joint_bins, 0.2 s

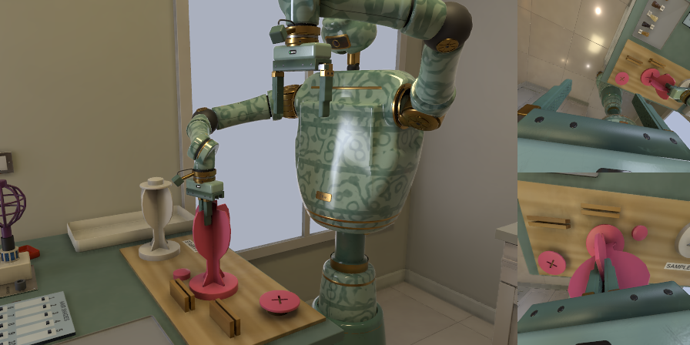R joints 77 40 -92 99 -132 97 22, 443 -190 237, -1 0 -100, 15 -99 0, 5. L joints 131 32 -113 77 162 -120 81, 488 217 577, 1 0 -100, 0 -100 0, 110. Torso joints 503. Base. Camera 1096 782 628, -65 -73 -21, -75 66 0

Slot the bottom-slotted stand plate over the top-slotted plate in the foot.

126 127 128 126 128 126 128 0 128 127 128 127 128 128 128 255 128 128 128 128
